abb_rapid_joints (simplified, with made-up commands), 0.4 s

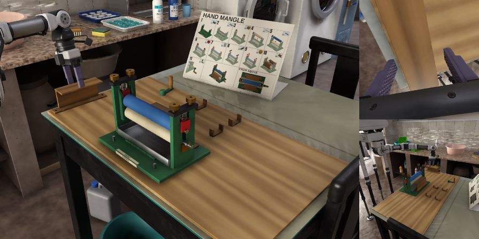R joints -83 87 91 66 79 91 19, 650 438 103, 1 -25 -97, -2 -97 25, 78. Torso joints 660. Base. Camera 129 -673 609, 59 64 -49, 73 -68 0
MoveAbsJ [-83.3,86.5,91.5,65.9,78.8,91.3,18.7], v10, fine, tool0;
g_MoveTo 77.6;
Set_torso [660.0];
Set_base [0.0,0.0,0.0];

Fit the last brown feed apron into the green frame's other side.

MoveAbsJ [-84.1,85.3,92.1,66.4,79.3,90.5,19.2], v50, fine, tool0;
Set_base [0.1,0.0,0.0];
